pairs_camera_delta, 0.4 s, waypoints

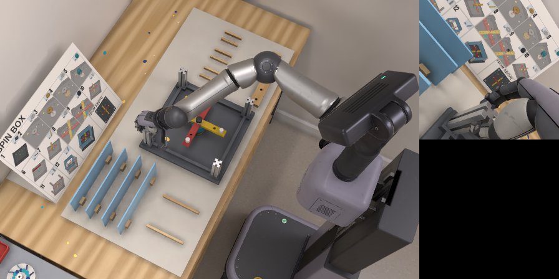R -201 -27 1637, -7 40 91, -90 -43 12, 23, tips 13 21 105, 19 56 106, 6 56 106, -9 36 47. Base. Camera 1608, 6 -41 -91

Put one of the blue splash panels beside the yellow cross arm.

position x=+2 y=-16 z=-35 grip=+15 thumb thumb_x=+0 thumb_y=-7 thumb_z=+0 index index_x=+0 index_y=+8 index_z=+0 middle middle_x=+0 middle_y=+8 middle_z=+0 ring ring_x=+0 ring_y=-1 ring_z=+4 | base forward=+0 left=+0 turn_left=+0.0
